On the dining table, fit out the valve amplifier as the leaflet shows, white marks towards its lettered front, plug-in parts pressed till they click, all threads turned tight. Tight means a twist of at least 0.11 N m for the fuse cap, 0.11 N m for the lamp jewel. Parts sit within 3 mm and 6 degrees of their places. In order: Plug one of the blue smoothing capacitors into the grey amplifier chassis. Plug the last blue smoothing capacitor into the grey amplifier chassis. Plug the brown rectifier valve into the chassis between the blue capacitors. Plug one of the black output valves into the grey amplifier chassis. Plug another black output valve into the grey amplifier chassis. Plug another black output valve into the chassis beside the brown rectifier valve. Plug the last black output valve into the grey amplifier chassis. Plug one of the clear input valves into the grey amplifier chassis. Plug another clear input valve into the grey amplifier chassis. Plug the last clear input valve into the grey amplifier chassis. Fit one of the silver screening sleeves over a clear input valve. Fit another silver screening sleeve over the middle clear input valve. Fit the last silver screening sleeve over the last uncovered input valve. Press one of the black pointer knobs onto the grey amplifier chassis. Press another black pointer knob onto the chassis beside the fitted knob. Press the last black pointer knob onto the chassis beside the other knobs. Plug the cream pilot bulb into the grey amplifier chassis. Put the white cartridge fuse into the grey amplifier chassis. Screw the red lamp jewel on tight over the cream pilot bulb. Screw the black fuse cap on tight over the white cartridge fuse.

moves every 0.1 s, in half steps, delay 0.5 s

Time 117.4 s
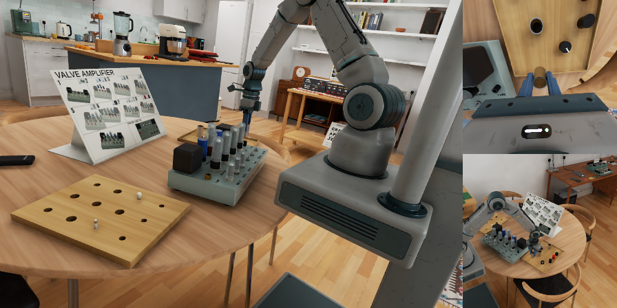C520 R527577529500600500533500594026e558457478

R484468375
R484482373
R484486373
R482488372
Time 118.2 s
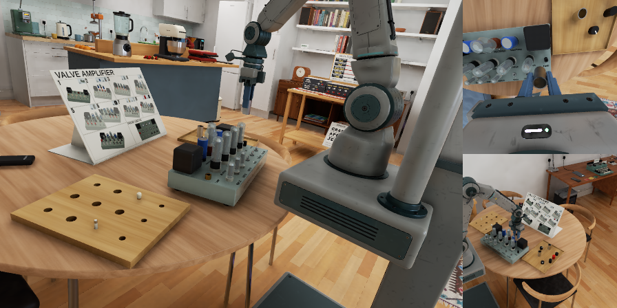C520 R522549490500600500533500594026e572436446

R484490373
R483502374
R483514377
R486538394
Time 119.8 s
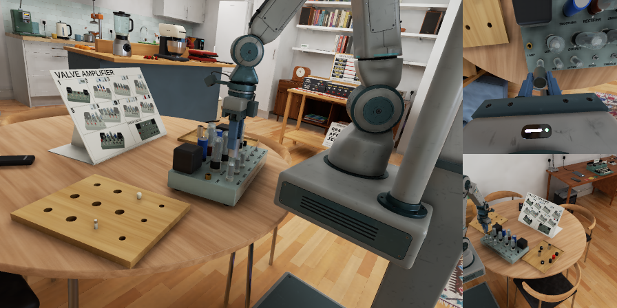C520 R513562422500600500533500594026e567435428

R500506500
R500514503
R500518503
R500520500
R502520499
R500522500
R501526502
R501532502
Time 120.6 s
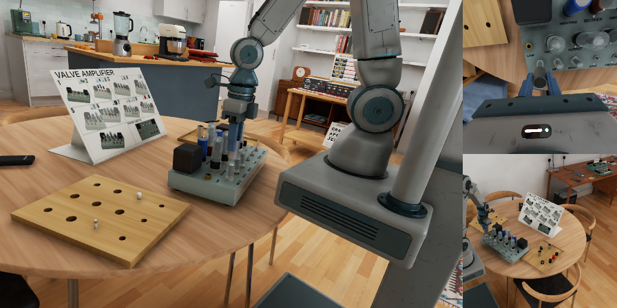C520 R513564422500600500533500594026e566435428

R500534500
R500534500
R500528500
R500520500
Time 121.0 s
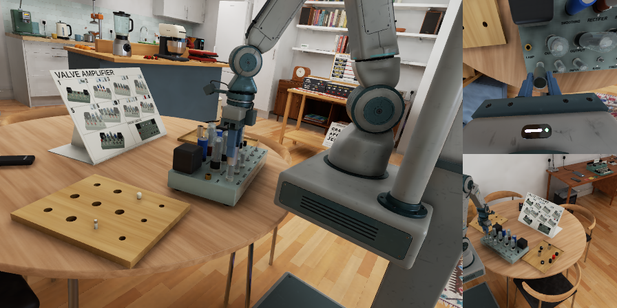C520 R513568422500600500533500594026e562436429

R500514500
R500512500
R500512500
R500510500
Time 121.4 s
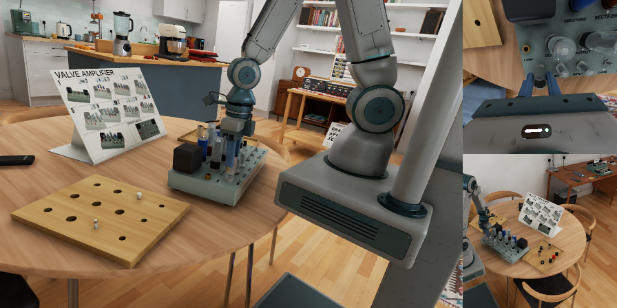C520 R513575422500600500533500594026e555439429

hold
hold
hold
R500502500
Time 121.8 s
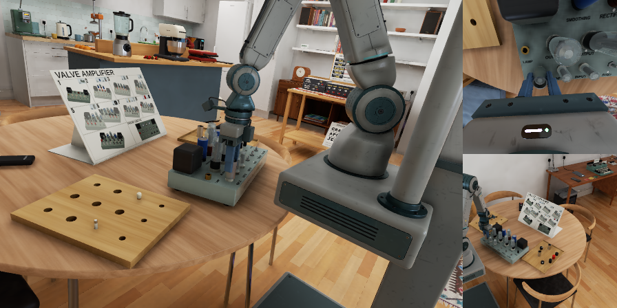C520 R513579422500600500533500594026e551441429

R500508500
R500512500
R500514500
R500516500
hold
R500514500500500500500
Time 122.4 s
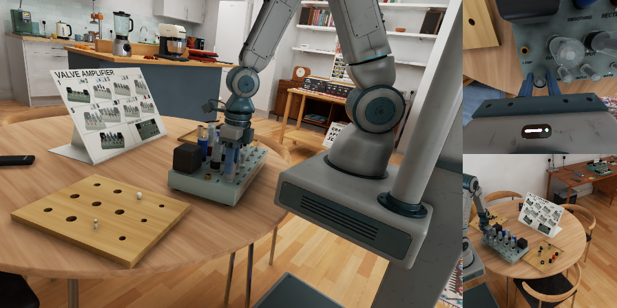C520 R513580422500600500533500594026e550442429

hold
hold
R500504500
R500498500
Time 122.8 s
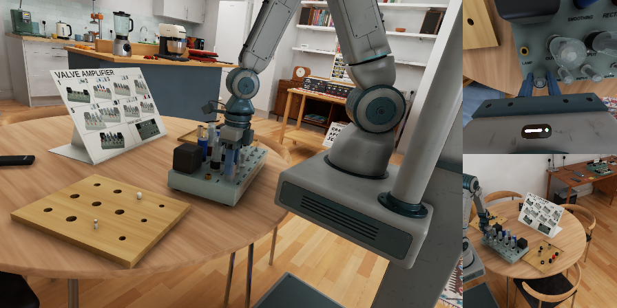C520 R513580422500600500533500594027e549442429

R500496500
hold
hold
R500500500
hold
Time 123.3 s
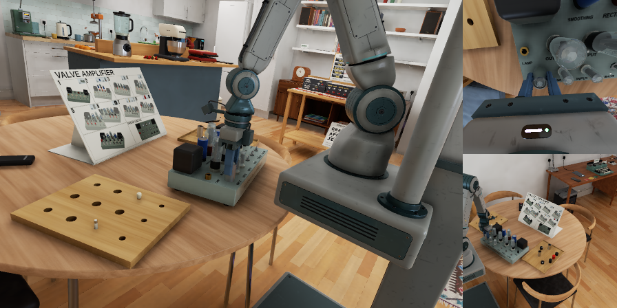C520 R513581422500600500533500594026e549442429

hold
hold
R500500500500500500510
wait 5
R500486500
R501470502
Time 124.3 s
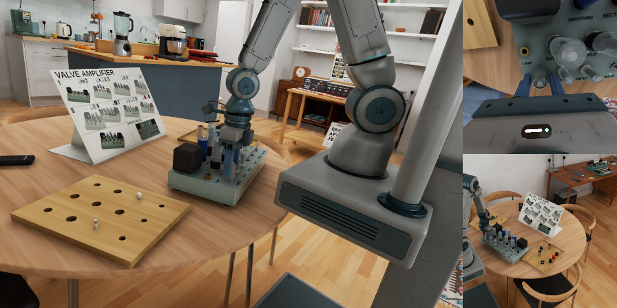C520 R513580422500600500533500594036e549442429

R501448502
R501430504
R498408520
R496400544500500500507
R495414575
R493438602
R491470621
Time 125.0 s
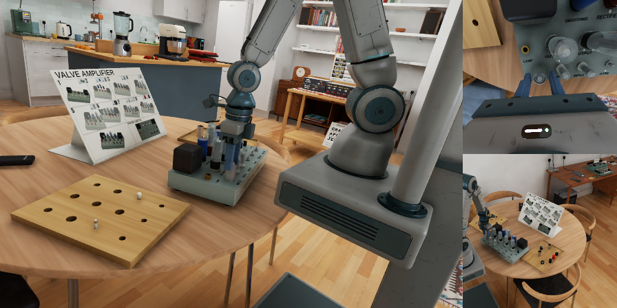C520 R513575422500600500533500594036e555439429

R491492629
R491506631
R492510633
R492512633
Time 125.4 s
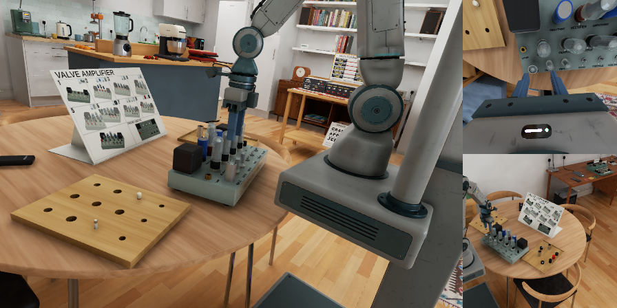C520 R512554433499600500533500594043e574433430

R492512630
R492512630
R492512630
R491512631
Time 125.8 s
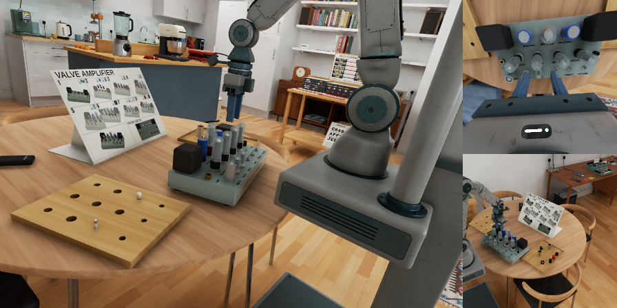C520 R510552456500600500533500594043e572434436

R490512630
R491516629
R493524627
R491540621
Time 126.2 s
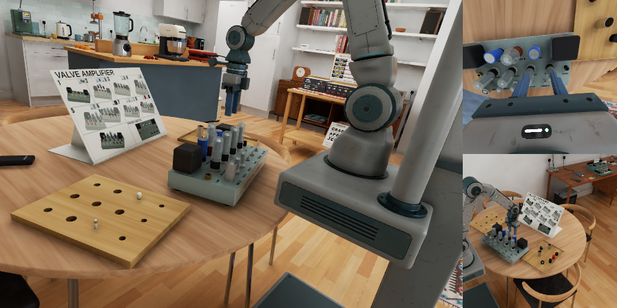C520 R509555487500600500533500594043e563440451

R492560610
R494578586
R496588559
R497582532
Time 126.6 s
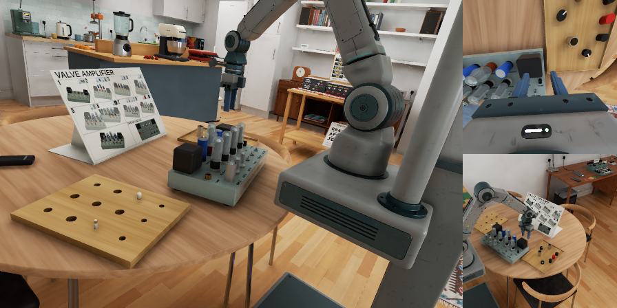C520 R507557510500600500533500594043e559446463

R499570516
R499548506
R498530501
hold
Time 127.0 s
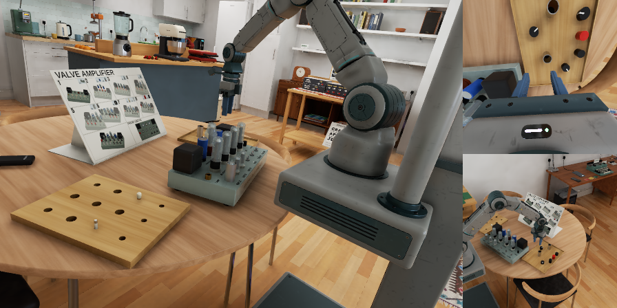C520 R505569533500600499533500594043e553460478

hold
hold
R500500500
hold
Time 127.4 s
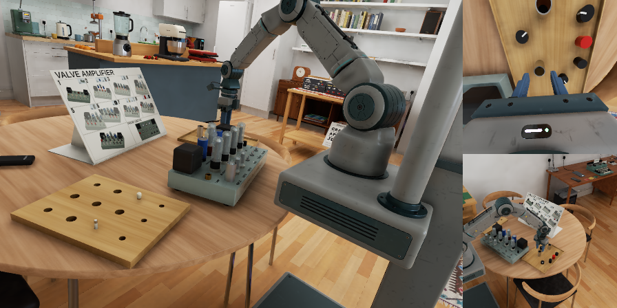C520 R505583538500600500533500594043e549469485

hold
R499508498
R499518498
R499534498
R502540499
R502536499
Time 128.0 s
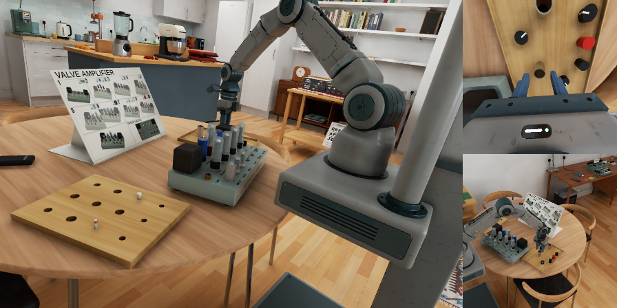C520 R505585537500600500533500594043e549470486

R500522500
R500510500
hold
R500500500
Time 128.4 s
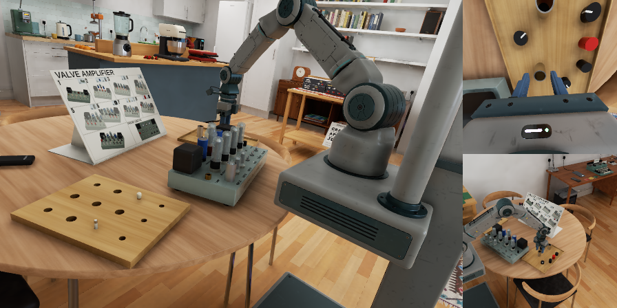C520 R505588537500600500533500594043e548472487

R500500500500500500460
R500500500500500500460
R500500500500500500473
hold
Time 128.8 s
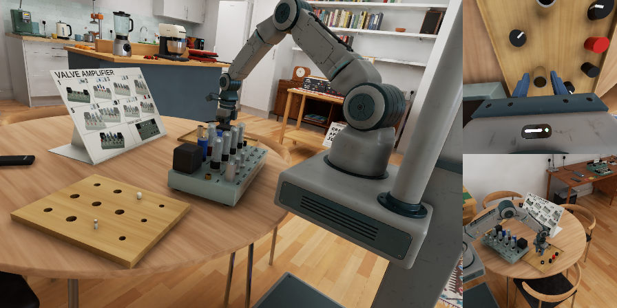C520 R505594537500600500533500594043e547475488

hold
hold
hold
hold
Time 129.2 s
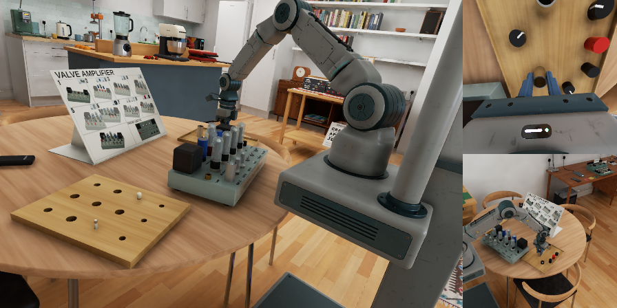C520 R505594537500600500533500594026e547475488

R500488500
R500472500
R500446497
R501422494
R502398483
R504384466
R506386439
R510398416
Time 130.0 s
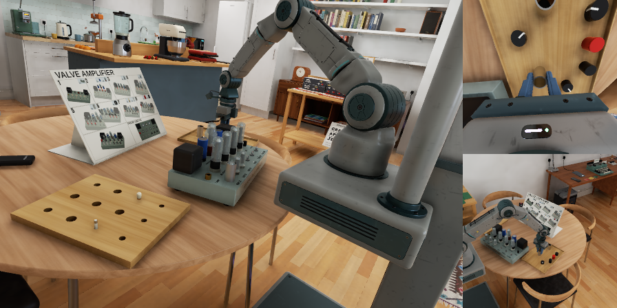C520 R505590537500600500533500594026e547473488

R514420395
R515440382
R516458374
R516466368
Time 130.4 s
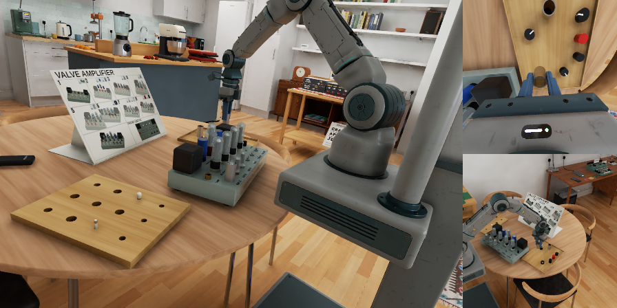C520 R505569532500600501533500594026e552462480

R517470365
R515470366
R515472366
R515472366
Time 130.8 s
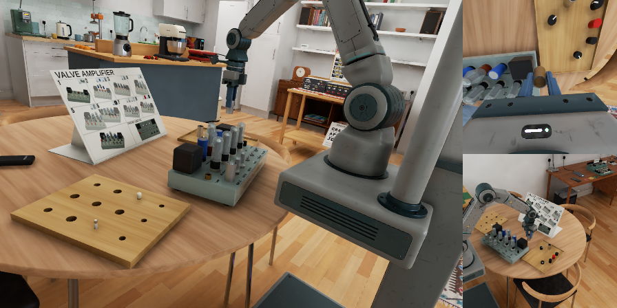C520 R509552507500600501533499594026e562443459

R515472366
R516476368
R516492368
R516512374
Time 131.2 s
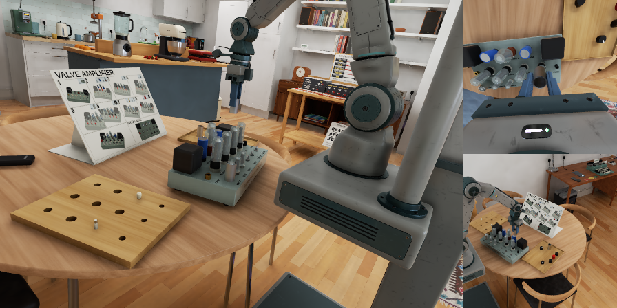C520 R512546480500600501533499594026e572435442

R512544395
R510570421
R504580454
R502572476
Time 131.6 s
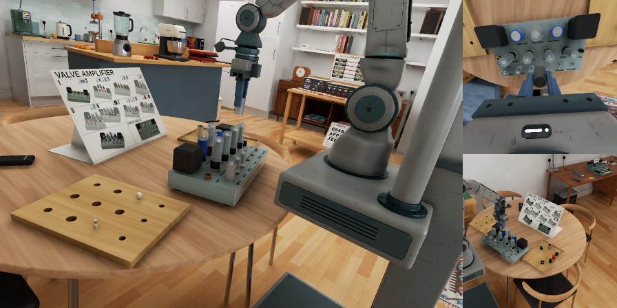C520 R515542456500600501533499594026e580432432

R501550492
R502530496
R502514499
hold
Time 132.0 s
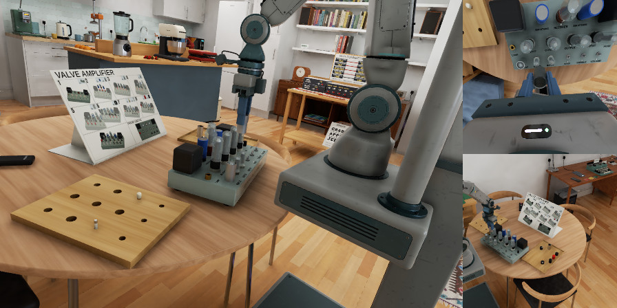C520 R517554435500600500533499594026e578432429

hold
hold
hold
hold
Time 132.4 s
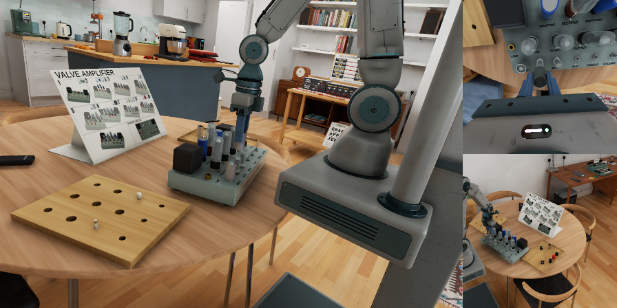C520 R517562434500600500533500594026e571434431

hold
R500506503
R500514503
R500520500
R500520500
R500520500
R500520500
R500526500
